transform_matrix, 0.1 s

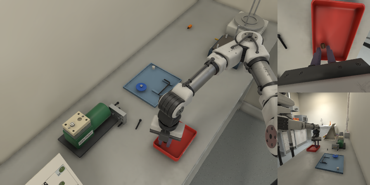R 564 56 20, 0 0 -100, -97 -26 1, 19. Base. Camera 379 533 866, 36 -55 -75, -82 -57 3
matrix: 0.255 -0.967 -0.005 0.564 -0.967 -0.255 -0.003 0.056 0.002 0.005 -1.000 0.020; gripper: 0.019
base: 0.000 0.000 0.000

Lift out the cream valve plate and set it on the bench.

matrix: 0.255 -0.967 -0.005 0.564 -0.967 -0.255 -0.004 0.056 0.003 0.006 -1.000 0.021; gripper: 0.027
base: 0.000 0.000 0.001
